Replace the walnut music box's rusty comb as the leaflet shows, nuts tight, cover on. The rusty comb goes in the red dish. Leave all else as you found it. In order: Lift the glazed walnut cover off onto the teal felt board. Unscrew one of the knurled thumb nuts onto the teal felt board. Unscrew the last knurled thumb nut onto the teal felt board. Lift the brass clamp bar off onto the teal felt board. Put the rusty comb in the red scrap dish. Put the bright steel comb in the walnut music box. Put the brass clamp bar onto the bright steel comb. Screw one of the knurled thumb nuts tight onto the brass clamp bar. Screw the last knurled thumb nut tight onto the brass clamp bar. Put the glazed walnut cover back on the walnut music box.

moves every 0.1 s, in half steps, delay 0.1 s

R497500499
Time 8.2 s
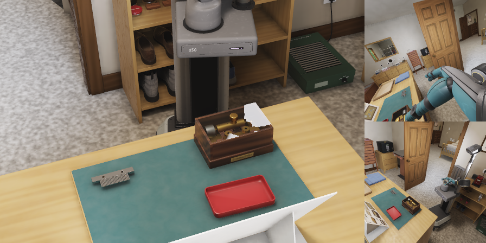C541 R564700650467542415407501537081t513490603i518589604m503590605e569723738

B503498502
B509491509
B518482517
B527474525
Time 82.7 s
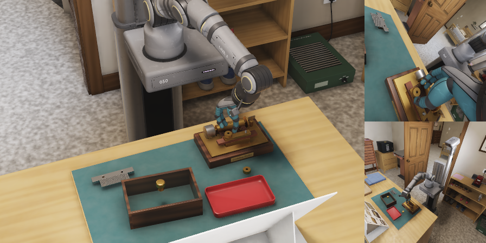C541 R526778568508599491434512574029t512518605i520561605m505560605e500712619

R500528500e510508501
R500522500e506506499
hold
hold
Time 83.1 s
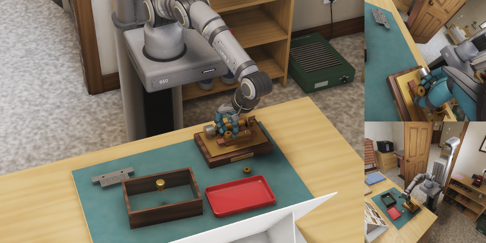C541 R526782567508599491434512574029t512518605i520561605m505560605e502713619

hold
R498500500t500503500i500498500m500497500
Rt500505500i500496500m500495500
Rt500505500i500496500m500495500
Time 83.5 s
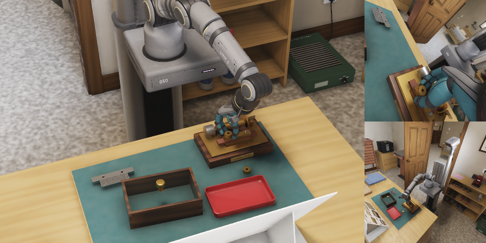C541 R526783567508599491434512574026t512520605i520559605m505558605e502713619

Rt500505500i500496500m500496500
Ri500496500m500499500
Rt501510497i499496499m500495498
Rt502520492i499492497m499490495
Rt502516494i499494498m499492496
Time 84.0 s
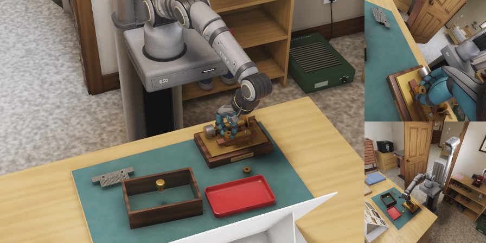C541 R525783567508599491434512574016t513526604i520555605m505555605e502713619

Rt501515495i499492498m500491497
Rt501517494i499491498m500490497
Rt501518493i499490497
Rt501517494i499492498
Rt501515495m500491497
Rt501514495i498494498m500492497
Rt500512496i499495498m500493497
R498498498500496498500t500510497i499496499m500494498
R498498498500474498500t500509497m500495498
R498496498500446498500
R498496498500408500500t500510497m500494498
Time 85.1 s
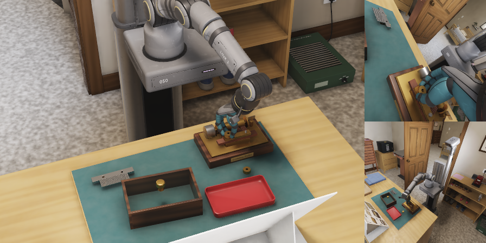C541 R525783567509599491432512572015t513526604i520554605m505554605e502713619

R498496498500376500500
R498496496500354500500t500513496i499494498m500493497
R499496496500342500500t501514496m500492497e472420552
R500496498500338500500
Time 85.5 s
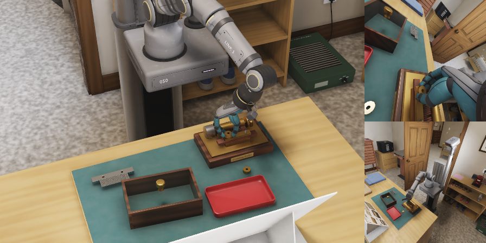C541 R526783567513599499402513513015t512526604i520554605m505554605e501702626

R500496498498338500500
R500496498498342500500
R500496498498346500500t502513496i500496499m500494498
R500498500500354500500
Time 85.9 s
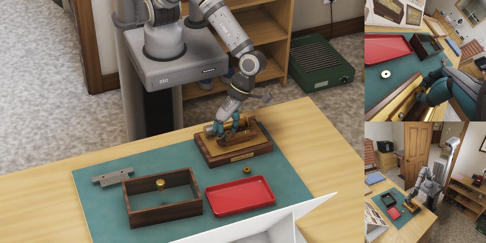C541 R526783567511599508420513442015t512525604i519553604m505554605e496693632

R500498500500362500500t501511496i500498499m500495498
R500498500500374498500t500510497e440478518
R500498498498382498500m500496498
R500498498498390498500t500512497i499496499m500494498
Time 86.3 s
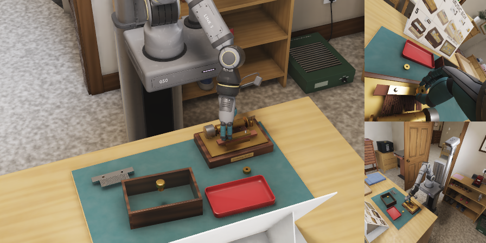C541 R525783568501599513490513401016t513526604i520554604m505554605e485686638

R500498498498396498500t501516495i499493499m500492497
R500498498500400498500t501518494i499492498m500491496
R500498498500400498500t501516494i499493498e385544452
R500498498500398498500t500514495i499494498m499492497
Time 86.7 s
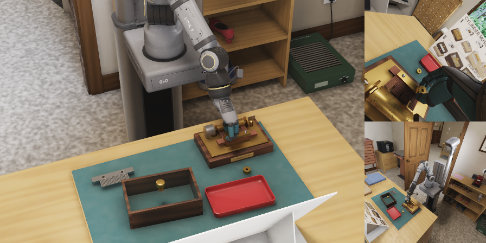C541 R525783568494599512544513411014t513526604i520553605m506554605e472689634

R500496498500394498500t500512496i499496499m499493498
R500496498499386496500m499494498
R500496498499378496500m500494498
R498496498499368496500t500512497
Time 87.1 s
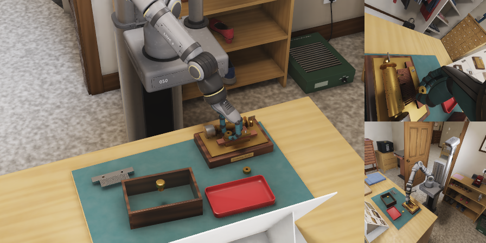C541 R525783568489599508581513443015t513526604i520553605m505554605e458698627

R498498498500360498500
R500498498500350498500t500511497e522618435
R500500500502344498500t499510497i499496499m500495498
R500500500502340500500t498507498i499497499m500496499
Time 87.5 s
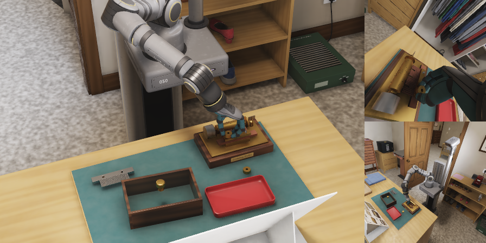C541 R525783568487599498599513511015t514526604i520554605m505554605e452717617

R498500502502338500500t497505498i499497499m500497499
R498500502502336500500t497504499i499497499
R498500502502338502500t497503499m500497499
R498500502502360502500t498505498i499495498m500495498e609524488
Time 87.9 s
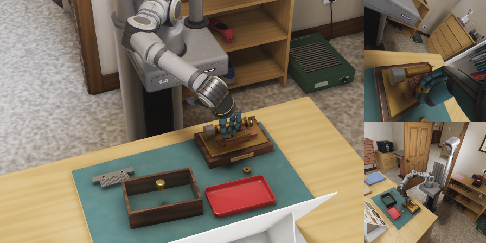C541 R525783567494599489556512582016t513526604i520556605m505554606e466728609

R498500502502388504500t499508497i499493498
R498500500501428504500t500509497m500494497
R498500500501460504500i499495499m500495498
Rt500503500i500499500m500498500
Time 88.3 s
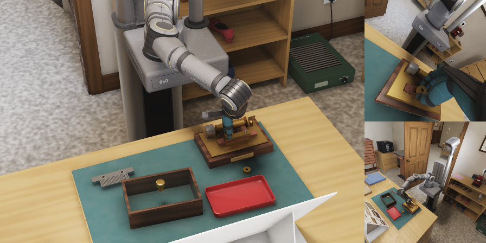C541 R525783567502599488491512599015t512526604i520555605m505554605e481731608

R498498500t500499500i500501500m500501500
Rt500498500i500502500m500502500
Rt500498500i500503500m500502500
Rt500498500i500503500m500503500
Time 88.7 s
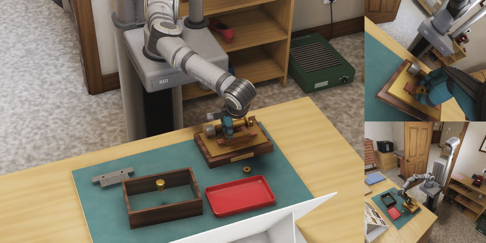C541 R525783567502599488487512598019t512525604i520556605m505555605e482731608

Rt500497500i500503500m500504500
Ri500501500
Rt501496500
hold
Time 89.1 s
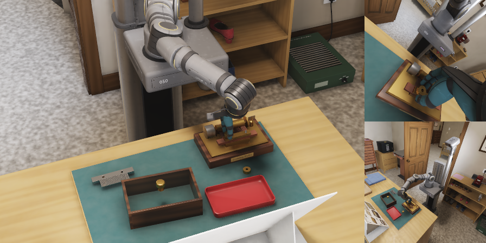C541 R525783567502599488487512598025t512522604i520560605m505559605e482731608

R500500500500504500500
R500498500500524500500i500501500
R500498500500552500500t500499500
R500496500500590500500
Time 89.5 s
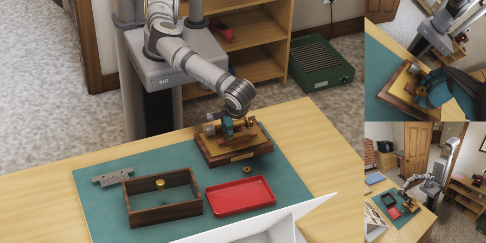C541 R525783567501599488493512599028t513519604i520560605m505560605e480731608

R500496500500624500500e408488506
R500494500500646500500
R500494500500658498500
R500494500502662498500e378456540
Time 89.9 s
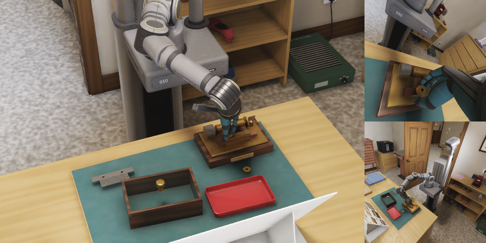C541 R525783567494599488543513589029t512519604i520560605m505560605e470729608

R500496500502664498500
R500498500501664496500
R500498500501664496500
R500500502501664496500
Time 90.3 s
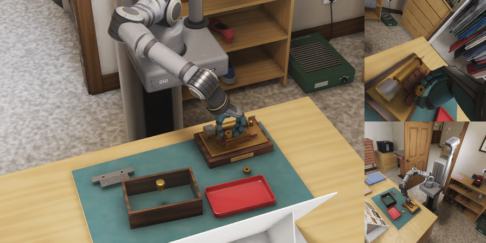C541 R525782567486599496596514524029t512519604i520560605m505560605e454720615

R500502502502662498500
R498504502500662498500e612352585
R496500499498662498500
R496494497496664499500
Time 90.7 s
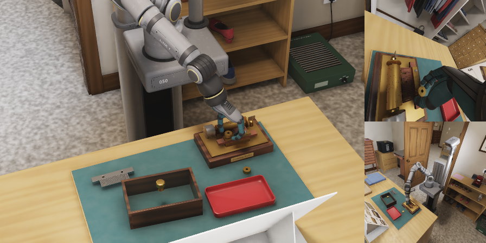C541 R526783568488599510580516442029t512519604i520560605m505560605e459699626

R497486494496664499500
R499482492494664499500e616476540
R497484492494664501500e590502511
R497490492494664503500e575522486
